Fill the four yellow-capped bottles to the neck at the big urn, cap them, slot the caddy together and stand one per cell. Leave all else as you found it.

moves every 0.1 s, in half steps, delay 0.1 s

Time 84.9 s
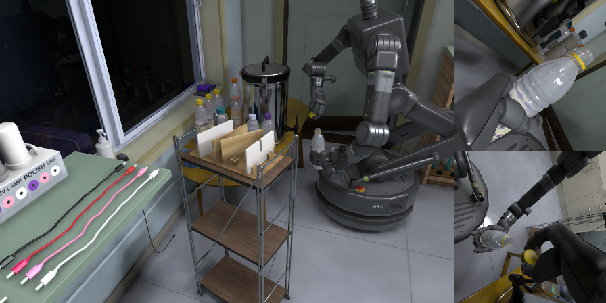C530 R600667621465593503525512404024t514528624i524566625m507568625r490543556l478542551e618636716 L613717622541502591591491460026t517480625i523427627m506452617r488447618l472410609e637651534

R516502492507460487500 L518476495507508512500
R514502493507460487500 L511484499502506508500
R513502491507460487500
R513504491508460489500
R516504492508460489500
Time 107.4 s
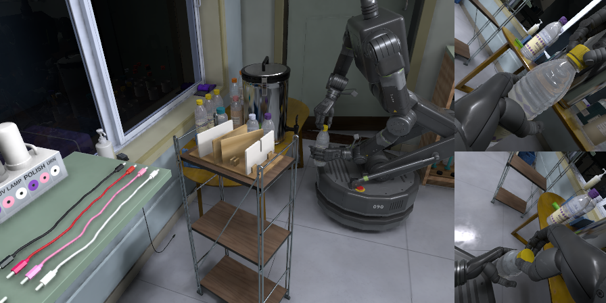C530 R613680613500600499421499438019t529531623i522567625m505562624r490543555l478542550e650656701 L606711620435499576576505565059t515494624i521414625m506426623r487425621l473403606e680654563

Rt489518494 Lt500523495i500487501m499479501r500483500
Lt500515495i500493501m499483500r500490500
Lt500502500i500496500r500492500
Lt500494503i500499500
Lt500492504
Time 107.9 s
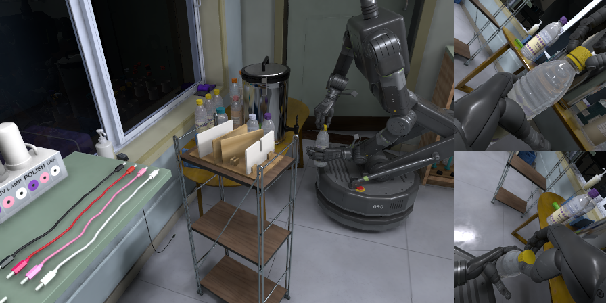C530 R613680613500600499421499438023t520529624i523566625m505566625r490543555l478542550e650656701 L606711620435499576576505565096t515521619i521398625m504398626r488399622l472395602e680654563

Lt500494502
Rt497520493i499491497m500488495 Lt500495502i500501500m500501500r500503500l500503502
L502498499t500492502i500504501m500502500r500499500l500502501
Lt500498501i500499500m500499500r500499500
Lm500499500
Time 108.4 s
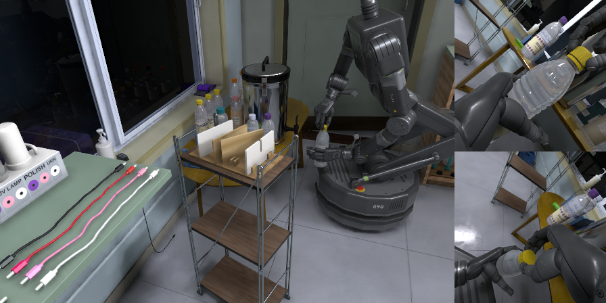C530 R613680613500600499421499438023t517528624i523566625m505566625r490543555l478542550e650656701 L606711620435499576576505565096t515510624i521399625m504397625r487397622l472397603e680654563

hold
L501500497
Lt499500500l500498499
hold
L502498499l499498499
